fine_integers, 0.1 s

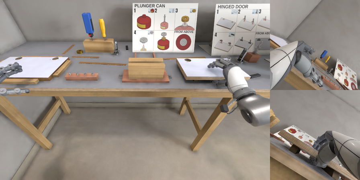R 650 -282 38, 87 24 -42, 40 12 91, 40, tips 14 23 134, 25 78 135, 6 78 135, -11 79 131. L 448 498 75, 71 -71 -3, -65 -64 -40, 104, tips 9 10 133, 25 -112 135, 7 -113 135, -11 -113 131. Base. Camera 136 12 334, 75 10 -65, 13 -99 0
65003,-28168,3758,13316,17597,11244,3956,1400,2259,13375,2476,7833,13518,641,7837,13508,-1127,7911,13139,44837,49832,7489,17218,-11679,19934,10370,877,990,13309,2491,-11247,13484,651,-11253,13532,-1137,-11319,13130,0,0,0

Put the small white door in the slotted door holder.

65659,-28012,3751,13320,17591,11239,3938,1418,2269,13376,2474,7848,13521,641,7800,13517,-1129,7900,13138,44832,49819,7487,17201,-11684,19948,10370,877,986,13311,2492,-11248,13484,651,-11251,13532,-1137,-11319,13130,-4,-5,1
